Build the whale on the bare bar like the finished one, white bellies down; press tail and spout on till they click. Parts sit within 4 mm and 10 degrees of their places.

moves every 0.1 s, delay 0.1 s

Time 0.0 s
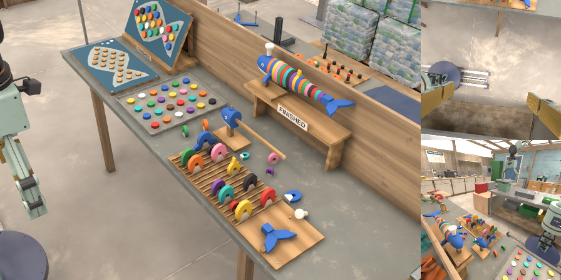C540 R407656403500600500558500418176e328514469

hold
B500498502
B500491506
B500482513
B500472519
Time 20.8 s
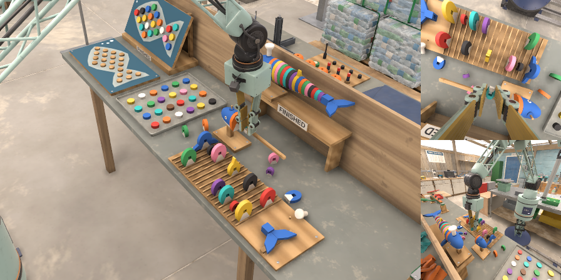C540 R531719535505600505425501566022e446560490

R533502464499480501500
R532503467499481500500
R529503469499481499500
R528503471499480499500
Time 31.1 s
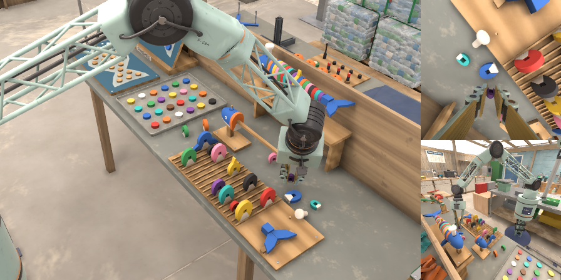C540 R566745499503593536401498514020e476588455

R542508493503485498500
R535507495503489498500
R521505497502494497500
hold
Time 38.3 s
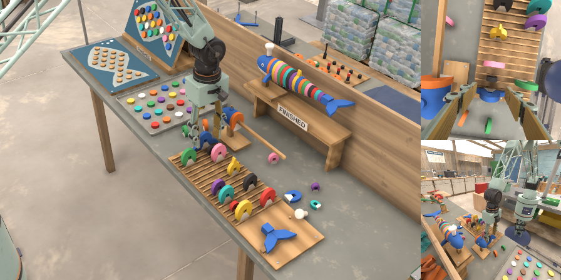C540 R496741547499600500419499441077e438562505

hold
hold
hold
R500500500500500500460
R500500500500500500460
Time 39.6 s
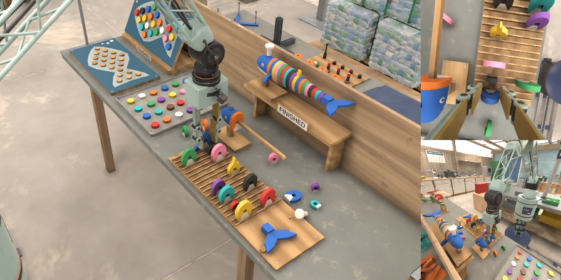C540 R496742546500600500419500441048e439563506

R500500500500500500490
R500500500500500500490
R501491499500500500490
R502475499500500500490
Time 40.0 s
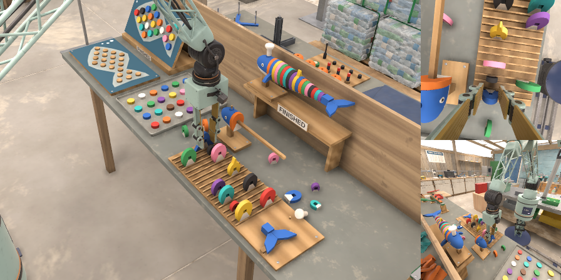C540 R496742546500600500419500441040e439563506

R508460495500500500490
R517453489500500500490
R528457481500500501490
R537464476500500501490
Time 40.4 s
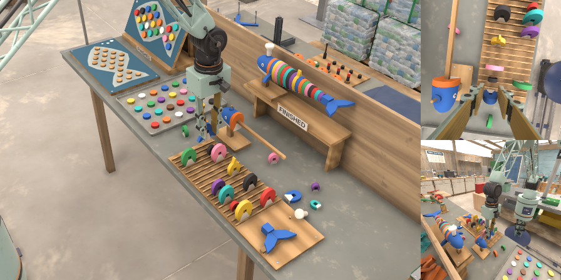C540 R499729544501600500419500441036e435555501

R543474472
R546481470
R548484468
R548486468
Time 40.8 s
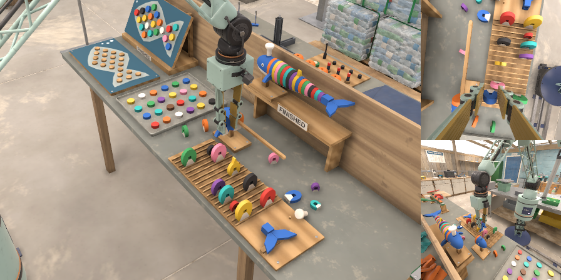C540 R516716534499600500419499441036e440553491

R547487468
R547487469
R548487469
R548488469
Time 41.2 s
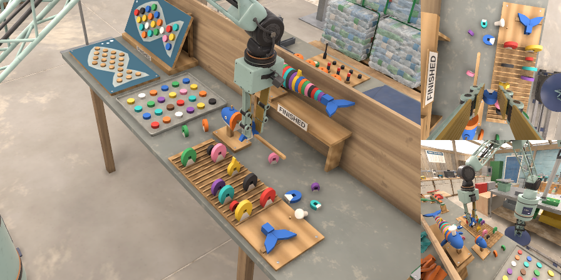C540 R535710521498600500419499441036e448558482

R547495469
R546506470500501498500
R540523473
R530541480
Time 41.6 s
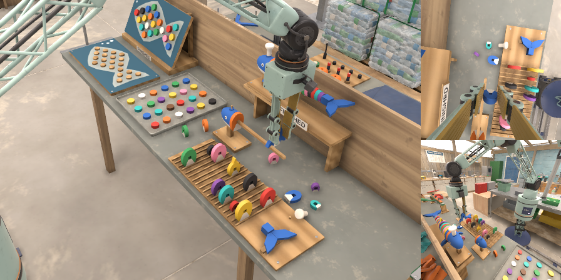C540 R555708508498600500419499442036e458567474

R519548488
R509545495
R503530499
R499515500
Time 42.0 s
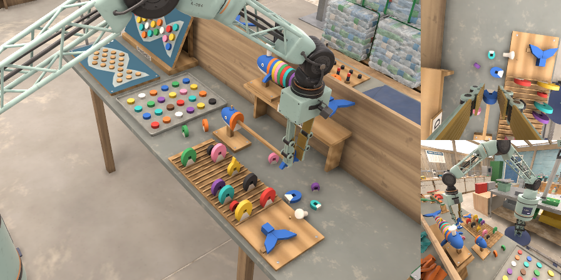C540 R564725502498600500419499442036e468580472

hold
hold
hold
R496500506
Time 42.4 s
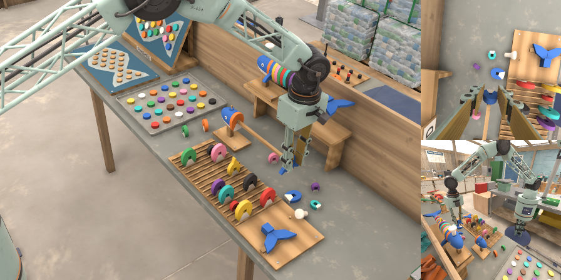C540 R564728502500600500419500442036e468581473

R492499512499499500500
R491498513
R492499511
R492500511
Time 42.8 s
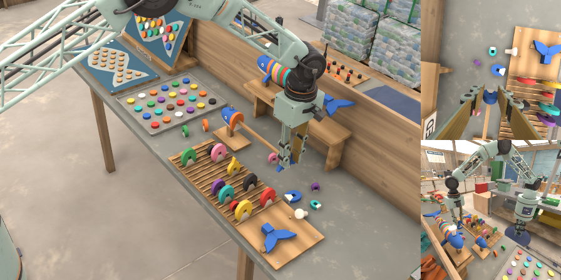C540 R562728505501600499419500441036e467580475

R488500516502500502490
R480500526502500502490
R472500537503499502490
R472499538502499501490
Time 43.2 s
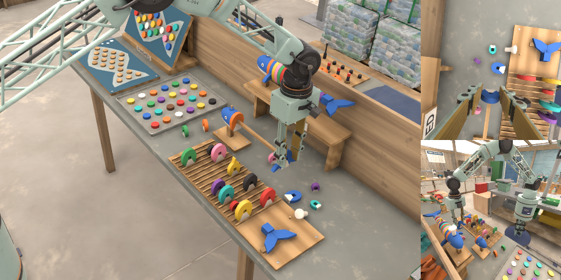C540 R558728510501600498419500442046e464578478

R476499533501500501490
R475499534501500502490
R475499535501500502490
R476499534501500502490
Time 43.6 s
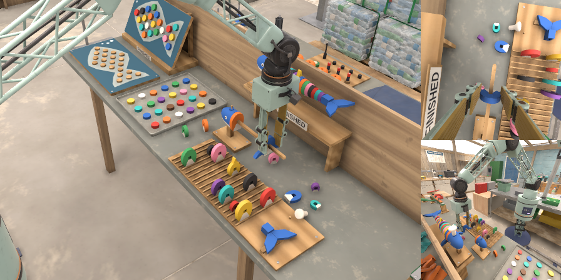C540 R547728525501600498419500441052e458574488

R475499534502500502490
R475498533502500501490
R476498533
R475498534
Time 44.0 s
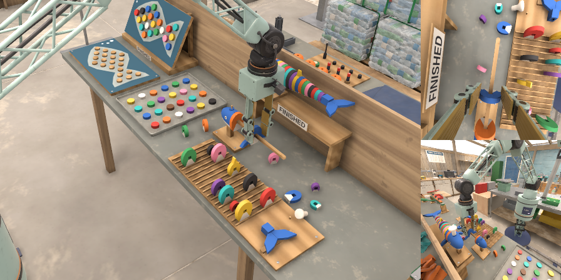C540 R537728539501600499419500441054e453573495

R475498534
R479498528
R485498521
R492498511
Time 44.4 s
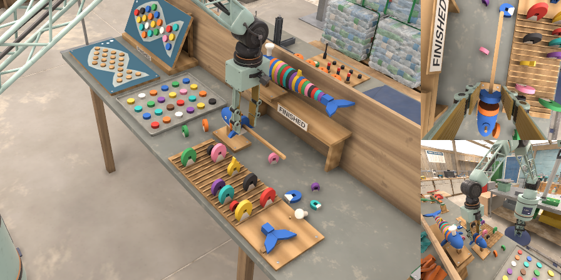C540 R528728552501600499419500441054e448571503

R497498504
hold
hold
R499499501500500500523
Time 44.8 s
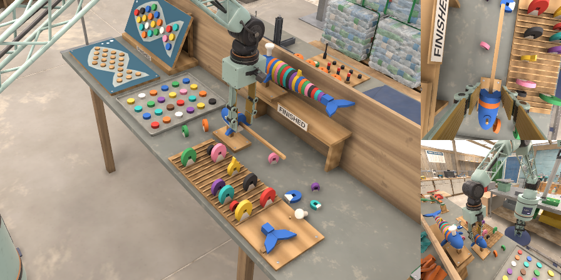C540 R526728554500600499419500441055e447571504

R499498501
R499497502
R499495500
R501485495
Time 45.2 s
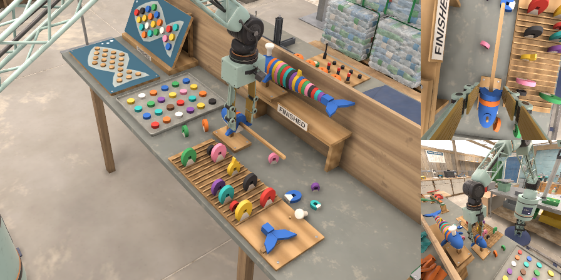C540 R525727555501600499419500441069e446571505

R501473488
R501470472
R500479456
R500493446
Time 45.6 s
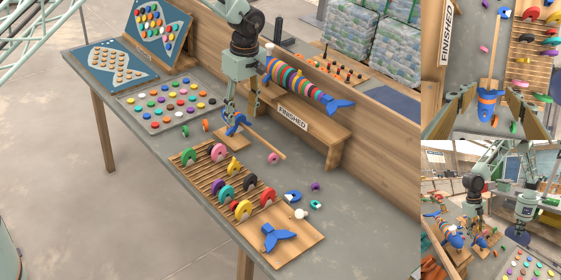C540 R526719550501600500419501441078e444564500

R500501443
R500508443
R500510443
R501509443
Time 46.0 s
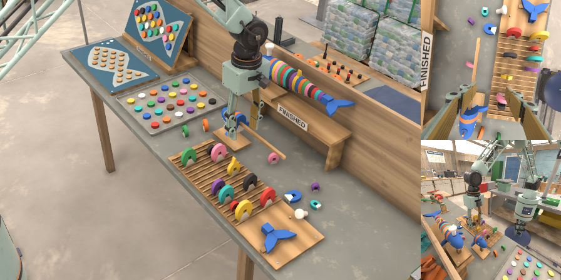C540 R526718527501600500419501441078e445557487

R501510443499500501500
R500511443
R500510443
R500509443
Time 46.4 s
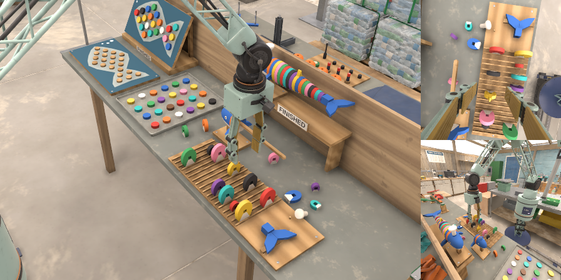C540 R526722504500600501419501441078e448554474

R500510443499500500500
R500511444
R501509445
R500508453
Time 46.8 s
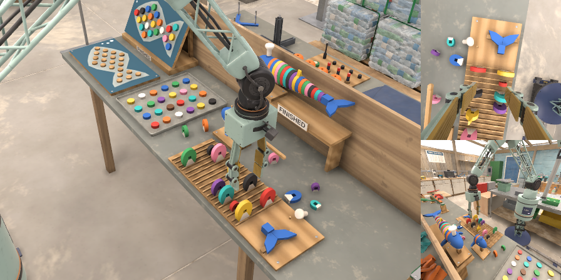C540 R526727480500600502419501441078e451553460

R500506463
R499504479
hold
hold
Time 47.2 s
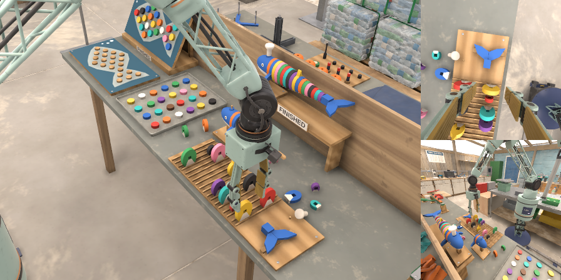C540 R526729464500600502419501441078e453553451

hold
R501515501
R500531501499500499500
R500539501
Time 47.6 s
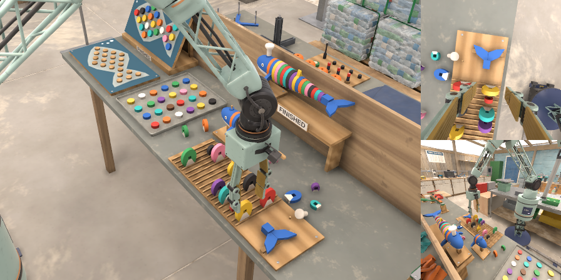C540 R526731464500600500419500441078e454554452

R499532501
R500517500
R500507500
hold
